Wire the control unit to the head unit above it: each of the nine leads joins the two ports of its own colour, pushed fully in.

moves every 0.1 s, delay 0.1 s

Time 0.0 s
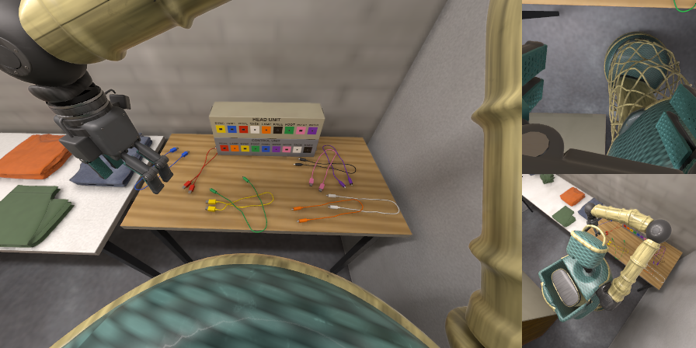C549 R437572312499600500596501470112e553483313

hold
B500500502
B500500507
B500500513
B500500520
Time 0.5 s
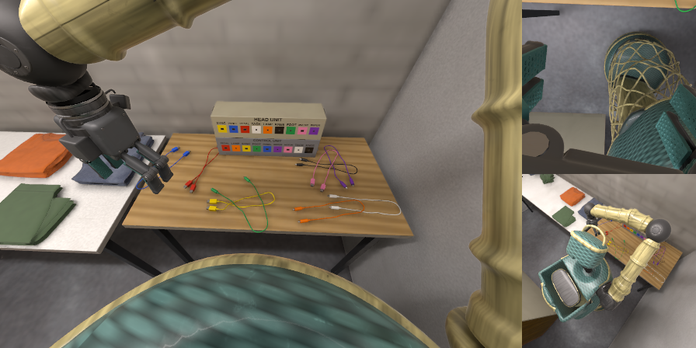C549 R437572312499600500596501470112e554483313

R499500500 B500500527
B500500534
B500500540
B500500545
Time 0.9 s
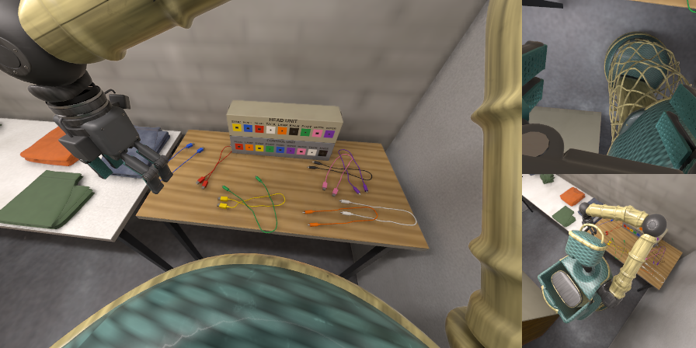C549 R437572312499600500596501470112e555483312

R499500499 B500500551
B500500556
B500500561
B500500566
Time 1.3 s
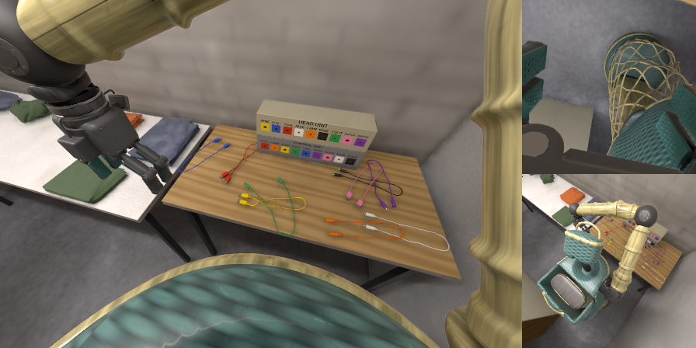C549 R436572312499600500596501470112e555483312

B500500570
B500500574
B500500577
B500500579
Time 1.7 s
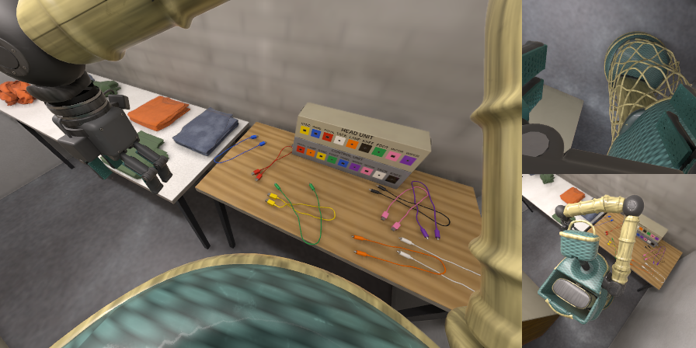C549 R436572312499600500596501470112e556483311

B500500581
B500500583
B500500584
B500500584
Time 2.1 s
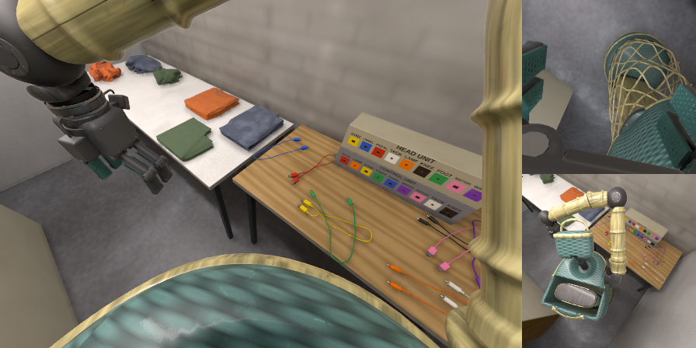C549 R436572312499600500596501470112e556483311

B500500584
B500500583
B500500582
B500500581
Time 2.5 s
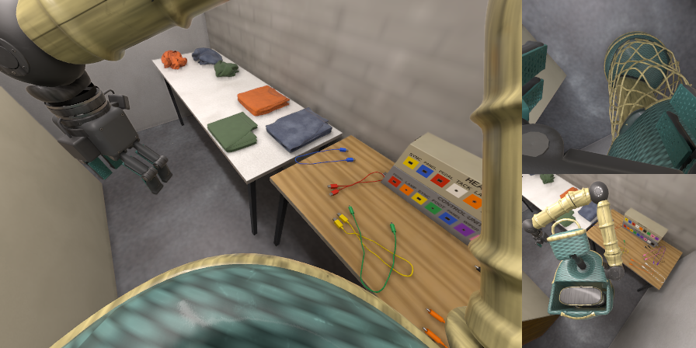C549 R436572312499600500596501470112e556483311

B500500579
B500500576
B500500572
B500500568
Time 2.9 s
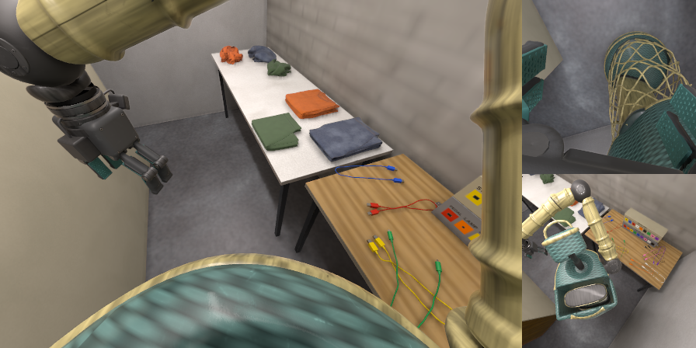C549 R436572312499600500596501470112e556483312

B500500564
B500500560
B500500555
B500500550
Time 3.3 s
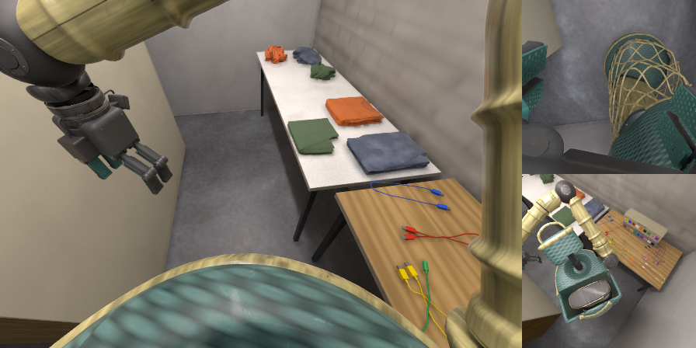C549 R436572312499600500596501470112e555483312

B500500544
B500500537
R501500500 B500500531
B500500525
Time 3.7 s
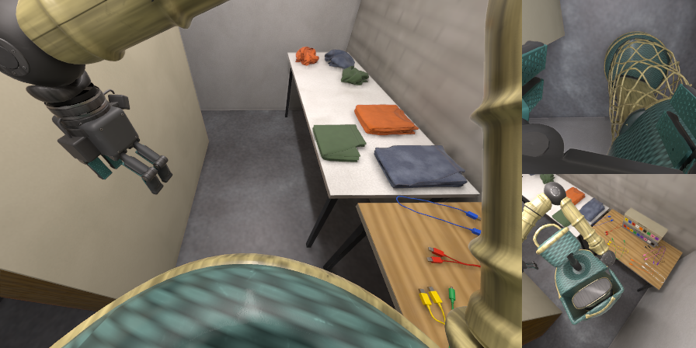C549 R437572312500600500596501470112e554483312

B500500518
B500500511
B501500505
B508500501
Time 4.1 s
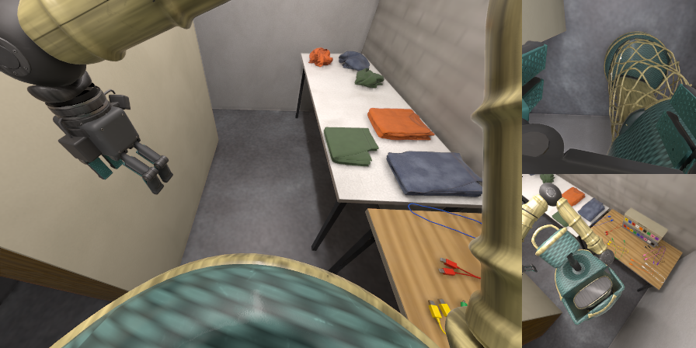C549 R437572312499600500596501470112e553483313

R501500501 B521500500
B535500500
B547500500
B553500500
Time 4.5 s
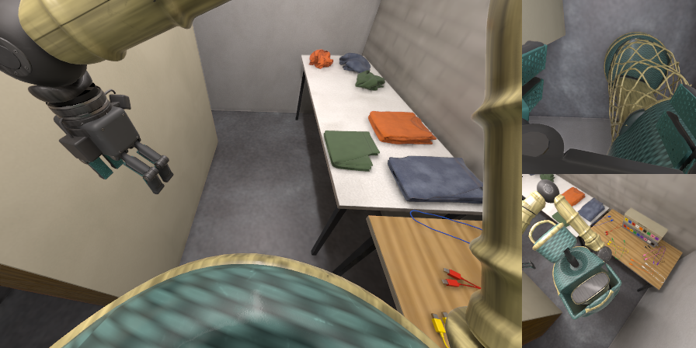C549 R437572312499600500596501470112e553483311

B552500500
B546500500
B535500500
B520500500
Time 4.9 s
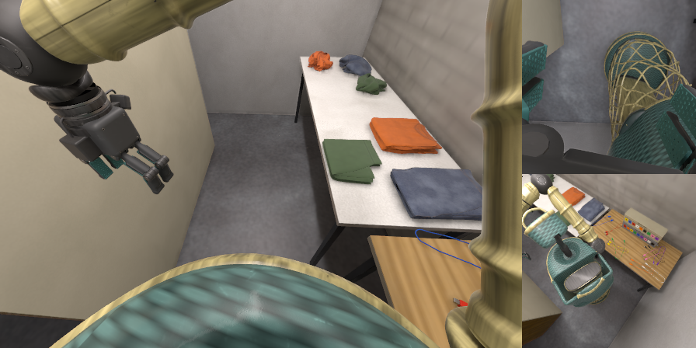C549 R437572312499600500596501470112e553483311

B507500498
B501500493
B499500486
B499500478
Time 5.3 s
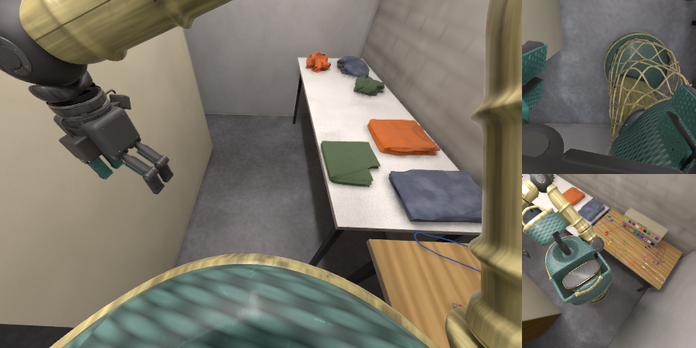C549 R437572312499600500596501470112e553483314

B500500470
B500500463
B499500457
R501500500 B499500451
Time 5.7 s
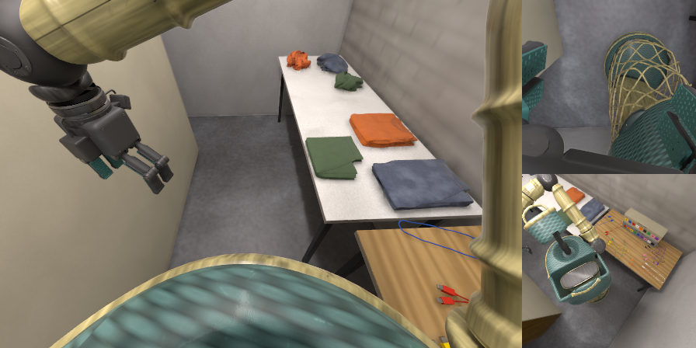C549 R437572312499600500596501470112e553483313

B500500445
B500500439
B500500434
B500500430
